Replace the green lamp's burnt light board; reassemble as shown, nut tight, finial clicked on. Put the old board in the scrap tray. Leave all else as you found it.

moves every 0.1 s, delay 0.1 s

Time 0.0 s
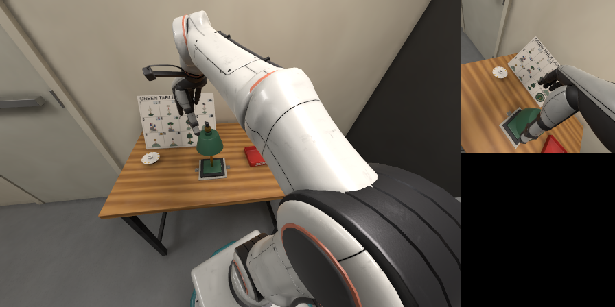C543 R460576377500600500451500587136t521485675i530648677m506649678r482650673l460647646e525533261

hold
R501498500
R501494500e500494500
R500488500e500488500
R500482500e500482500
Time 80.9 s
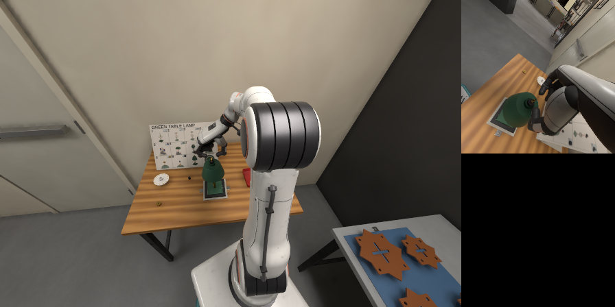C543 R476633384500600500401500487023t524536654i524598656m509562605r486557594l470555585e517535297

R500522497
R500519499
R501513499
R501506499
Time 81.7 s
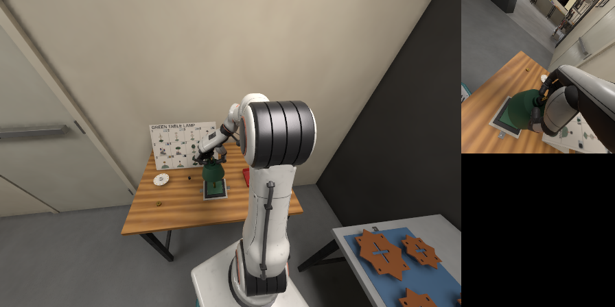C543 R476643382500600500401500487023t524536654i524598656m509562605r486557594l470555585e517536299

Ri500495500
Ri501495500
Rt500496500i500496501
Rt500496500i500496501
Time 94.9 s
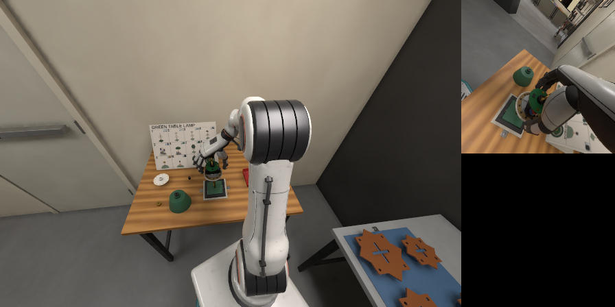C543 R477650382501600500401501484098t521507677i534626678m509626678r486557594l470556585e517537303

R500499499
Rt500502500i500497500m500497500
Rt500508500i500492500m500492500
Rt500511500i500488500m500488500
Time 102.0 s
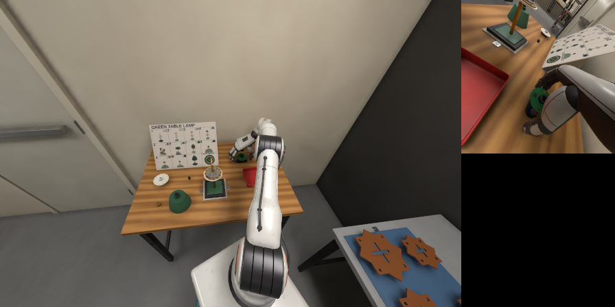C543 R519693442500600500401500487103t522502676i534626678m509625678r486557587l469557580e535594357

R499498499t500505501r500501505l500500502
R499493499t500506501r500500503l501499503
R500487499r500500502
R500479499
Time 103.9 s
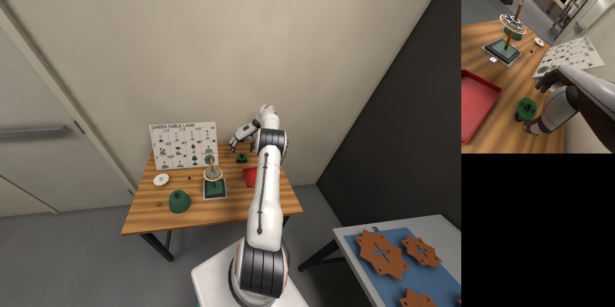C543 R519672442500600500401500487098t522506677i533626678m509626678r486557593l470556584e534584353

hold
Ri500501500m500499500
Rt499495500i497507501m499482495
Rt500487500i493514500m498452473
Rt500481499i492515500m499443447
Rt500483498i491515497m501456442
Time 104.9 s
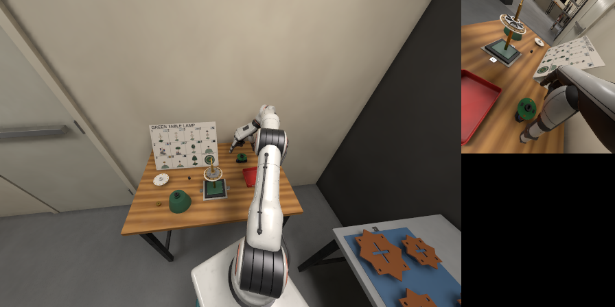C543 R519672442500600500401500487099t521485675i522648676m509561612r486557593l470556584e534584353

hold
Rm500501498
hold
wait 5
R499490499t500510501i500487502
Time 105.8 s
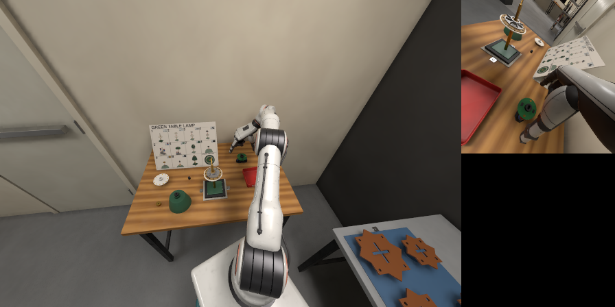C543 R519672442500600500401500487100t521484675i521649676m509562606r486557593l470556584e534584353

R499480498t500516501i500481502
R498466496500501499500t500515501i500482502
R495457493t500512500i500487500
R491450489499503499500t500513500i500488500
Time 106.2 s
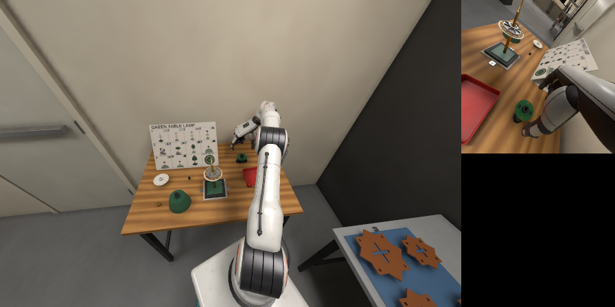C543 R518664441501600500401501488076t521499676i521631678m509562606r486557593l470556584e533580351

R488450484498504499500t500514500i500489500
R485451479497505499500t500513500i500487496
R482455475497505499500t500510499i500488490
R478460470497505498500t500509494i501488483
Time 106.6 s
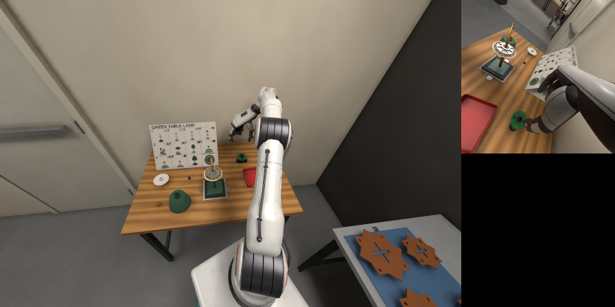C543 R514643435502600498400502493053t521514677i521616677m509562606r486557593l470556584e530567343

R475464466496506498500t501510487i502490483
R472468463496506499500t501508485i501496491
R472474461497505499500t500504491i501498495
R470479459497506499500t501505490
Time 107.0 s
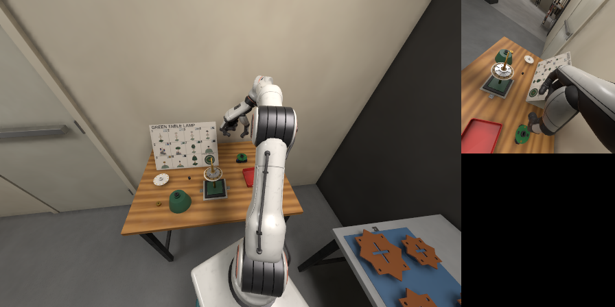C543 R504627421504600494400505502033t523527665i523601658m509562606r486557593l470556584e525551328

R469482458496506500500t500503498i500499500m500500499
R469487457496506500500t500501497i500499500m500500499
R469492456496507499500t499500502i500498500
R469498456496507499500t500503500i501496498m500500498r500500498l500500498
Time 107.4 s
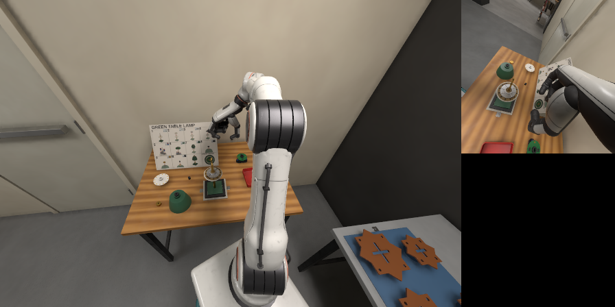C543 R490620403505599490401506511029t523531658i523601657m509562605r486557593l470556584e520540310

R469503458496508499500t500501499i500500499m500500501r500500501l500500501
R476511466496508500500t501501496m500500501r500500501
R483519476496507500500
R492530488
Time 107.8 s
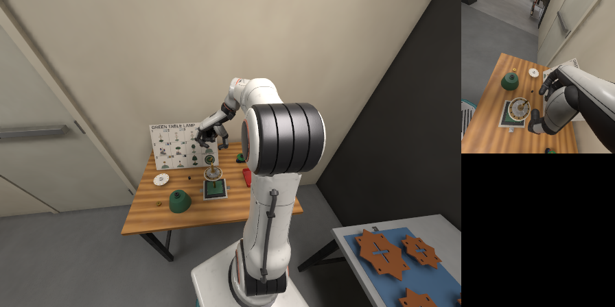C543 R478622385506599484403510522027t522532657i524599656m509562605r486557594l469556585e517534294

R498538496499501501500
R501546500l501500500
R501549500
R501541500
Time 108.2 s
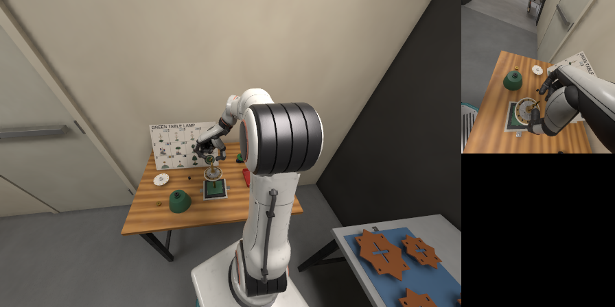C543 R476638382506598481404510525027t523532655i524600656m509562605r486557594l470556585e517535296

R502529500
R502514499
R501504499
hold
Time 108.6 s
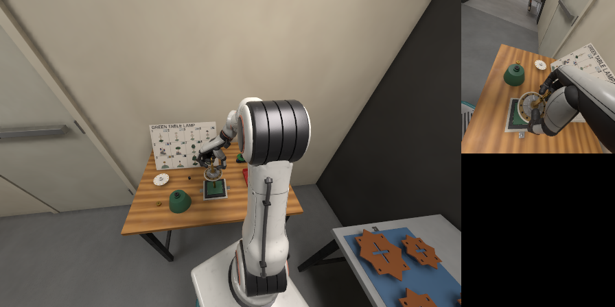C543 R476652382505598481404510525027t523532655i524600656m509562605r486557594l470556585e516537302

hold
hold
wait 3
R501500500
hold
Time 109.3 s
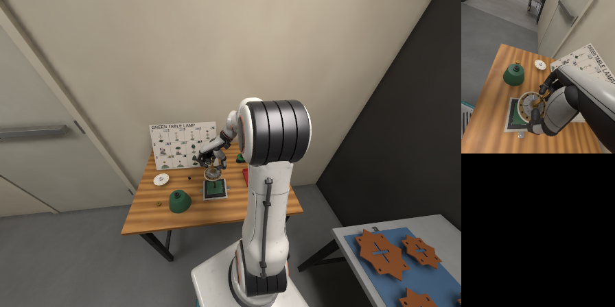C543 R476651382505598481404510525027t523532655i524600656m509562605r486557594l470556585e516537302

hold
R500499499
R500500499
R499506500500497500500
R499512500500495500500
R500513500500496500500
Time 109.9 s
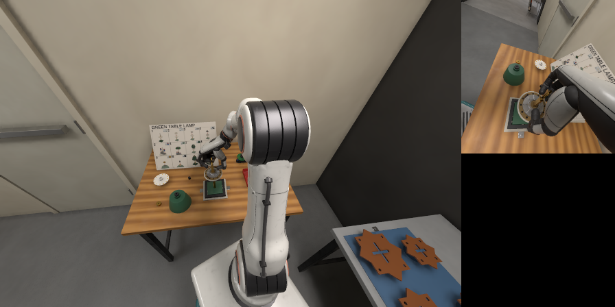C543 R476653382505598481403510523027t523532655i524600656m509562605r486557594l470556585e516537303

R501511499
R501511499
R500510499
R500506499
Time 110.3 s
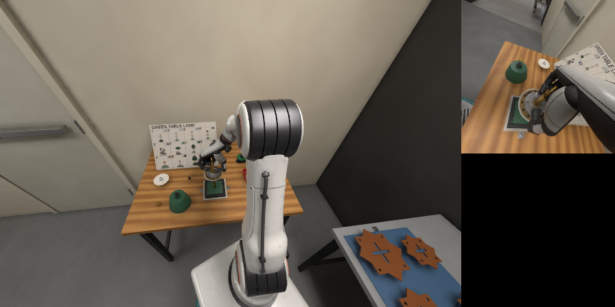C543 R476658382506598481402510520027t523532655i524600656m509562605r486557594l470556585e516538307

Ri500501501
hold
Rt501505500i500499502
Rt501507500i500497501
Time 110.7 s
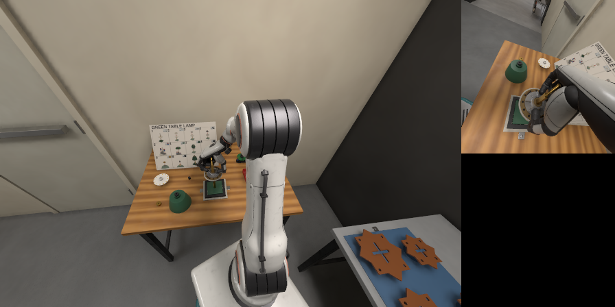C543 R476660382506598482402509520027t523532655i524599655m509562605r486557594l470556585e516539307

R501501499i500496501
Ri500496501
Rt500503500i500496501
Ri500496501
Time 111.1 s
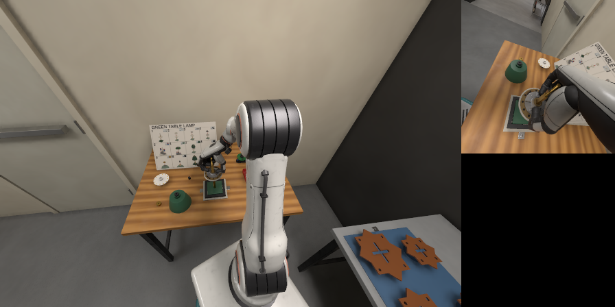C543 R476659382506598482402509520020t524537655i524595656m509562605r486557594l470556585e516539307

Rt500503500i500496501
Rt500504499i500495500
Ri501495500
Rt501505499i501495500
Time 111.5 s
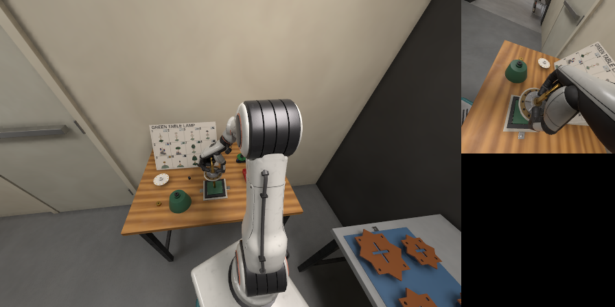C543 R476659382506598482403509520017t524538655i524591656m509562605r486557594l470556585e516539307

Ri500501500
Ri499501500
Rt500506499i500501500
hold
hold
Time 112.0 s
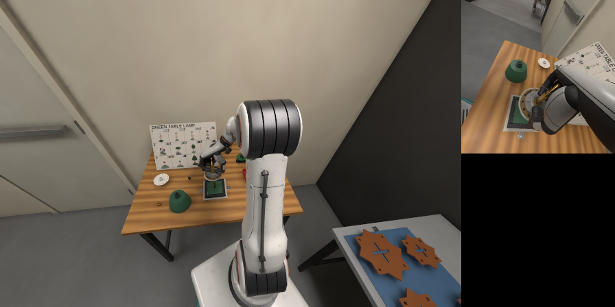C543 R476659383506598482403510520016t524539655i524591656m509562605r486557594l470556585e516539307

Rt500505499
hold
Rt500501499
Rt500503499i500497499m500500499r500500499l500500499
Rt500506498i500494498m500499495r500500496l500500496
Rt501509497i501493497l501500496
Rm500500495r500500496l501501496
Rm500500495r500500496l501501496
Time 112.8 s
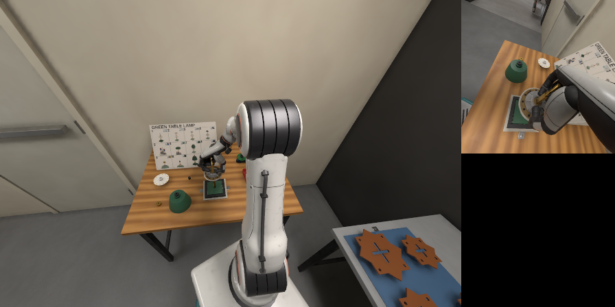C543 R476659382506598482403510520015t524540655i525591656m509561601r486557591l470556582e516539307

Rr500500496
Rm500500496r500501496l500501497
R500500499m500500496r500501496l500501497
R500497499
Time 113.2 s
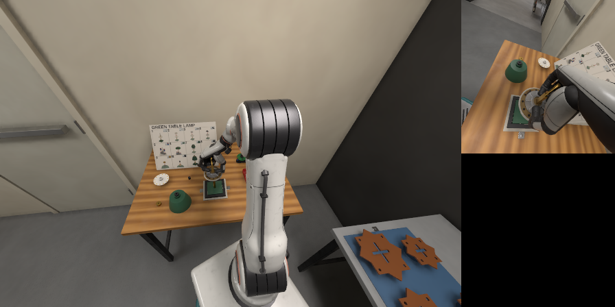C543 R476659383506598482403510520015t524540655i525591656m509561596r486557586l470557578e516539307

R500491499m500500496r499501496l500501497
R500482499
R500474499i501493498m500501497r499501497l500501497
R500466499
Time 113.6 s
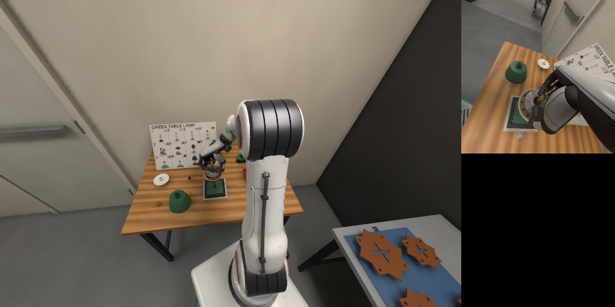C543 R476656382506598482403510520014t524541655i525591656m509562591r486558582l469559574e516538305

R500459500m500502498r500502498
R500456500
R500457499
R500457499
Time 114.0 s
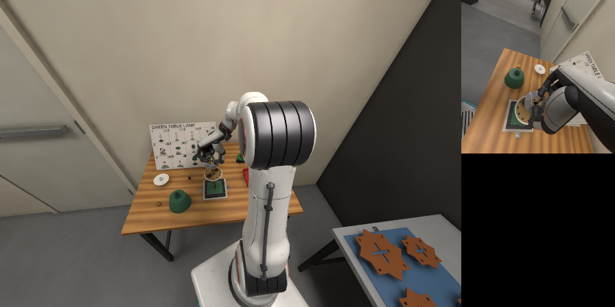C543 R476639382506598482403510520015t525541655i525590656m509564589r486560580l469559572e517535298

R502459499499499500500
R511466496499494500500
R522474493499489500500
R536489490499486500500
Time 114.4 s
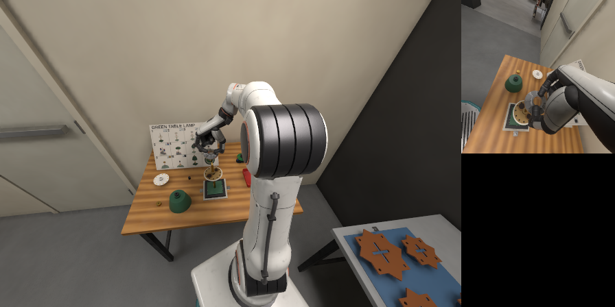C543 R478623382506598483402509517015t525541655i525590656m509564589r486560580l469559572e517534293

R547502488499485499500
R549515487499486499500
R545525487498488499500
R540534489498489499500
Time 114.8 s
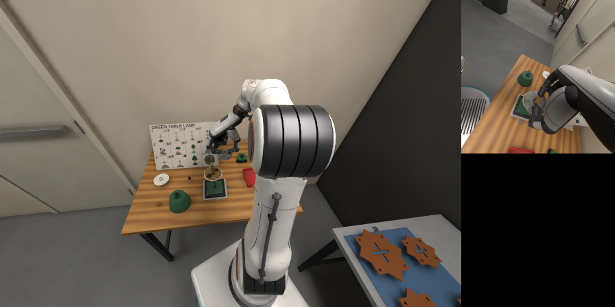C543 R495622377510598486400509496015t525541655i525590656m509564589r486560580l469559572e520534293

R536540490499490499500
R531545491499491498500
R527547492499492498500
R522549494499493499500
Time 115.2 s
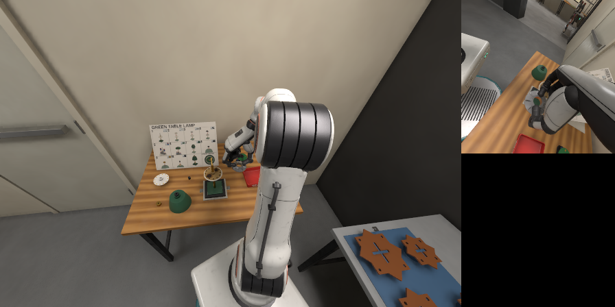C543 R511639373512598486402509481015t525541655i525590656m509564589r486560580l469559572e523536299

R518551494500494499500
R514552495500494499500
R511551496501494499500
R508552497501496499500
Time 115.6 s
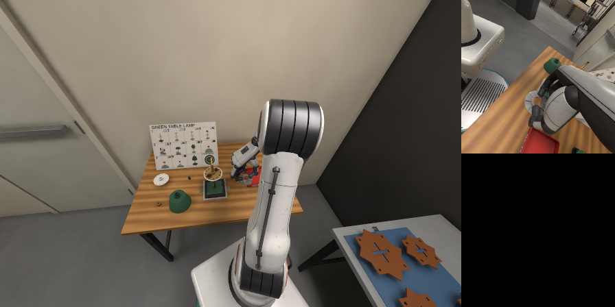C543 R519661371514598486405509472015t525541655i525590656m509564589r486560580l469559572e526540310

R506552498501497500500
R503549498501498500500
R502543499
R501532499
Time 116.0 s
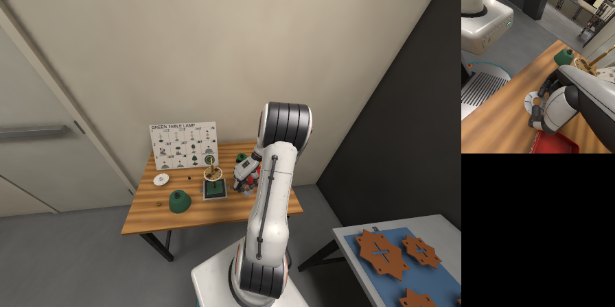C543 R522684370515598486406509467014t525541655i525590656m509564589r486560580l469559572e529548323

R500521499
R500513499
R500509500
R500507500
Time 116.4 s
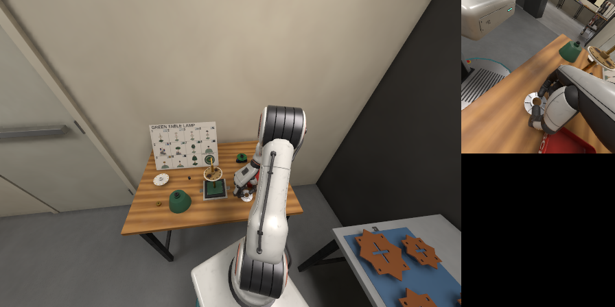C543 R522695370515598486406510467014t525542655i525590656m509564589r486560580l469559572e530552329

R500505499t500508497i501493497r499501499
R500503499
hold
hold
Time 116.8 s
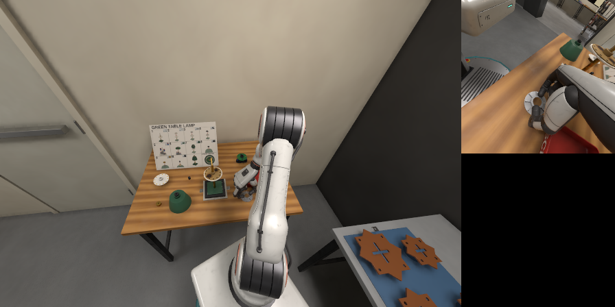C543 R522697370515598487406510467014t525541655i525589655m509564589r485561579l469559572e530553330

Rt500505499i501497499
Rt500501500i500499500
Rt500499500i500501500
Rt500498500i500502500
Rt500497500i500503500
Rt499496500i499504500
Rt498490503i498510501m500499506r500498505l501498504
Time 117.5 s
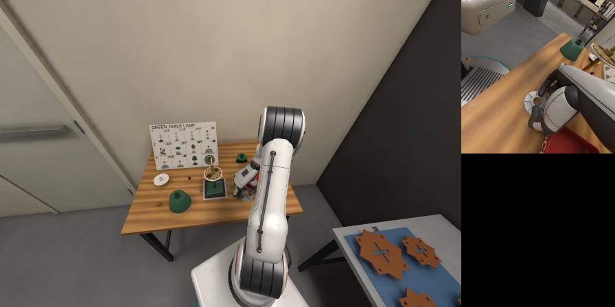C543 R522697370515598487406510467017t525540654i525591655m509564589r485561579l469559572e530553330

Rt498490502i498511501m500499508l500498505
Rt499496500i499507501m500499508r500498510l501497508
Rt500501498m500500509r500499507l501498506
R500497499m500499508r500500505l501500504
